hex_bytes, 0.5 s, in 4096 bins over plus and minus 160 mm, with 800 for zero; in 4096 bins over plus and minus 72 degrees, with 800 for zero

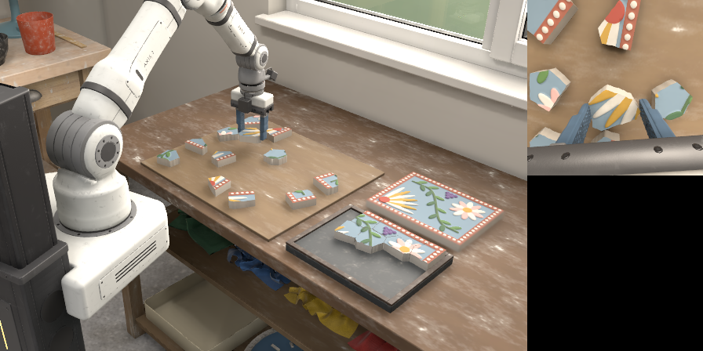R -27 807 1618, 0 100 0, 84 0 -55, 63. Base. Camera 873, 0 51 86, 100 -1 0

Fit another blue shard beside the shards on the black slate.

504CB7771803804CCF857800800800
